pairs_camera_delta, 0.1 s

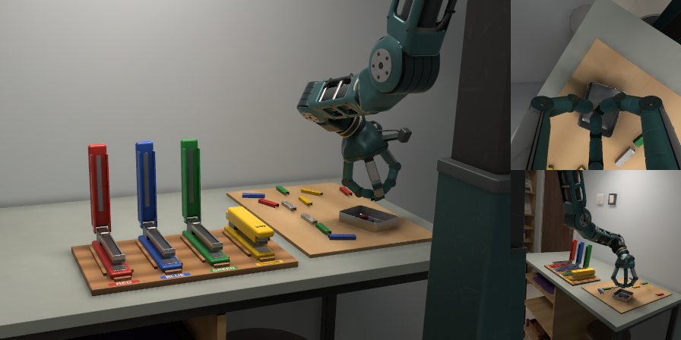R 251 56 1423, 31 92 22, -84 38 -39, 14, tips 0 -14 136, 14 8 136, -14 8 136. Base. Camera 473, 3 -97 -25

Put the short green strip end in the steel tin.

position x=+9 y=+12 z=+8 rotation rx=+0.4 ry=+2.5 rz=+0.4 grip=-2 thumb thumb_x=+0 thumb_y=+0 thumb_z=+0 index index_x=-2 index_y=-1 index_z=+0 middle middle_x=+2 middle_y=-1 middle_z=+0 | base forward=+0 left=+0 turn_left=+0.0
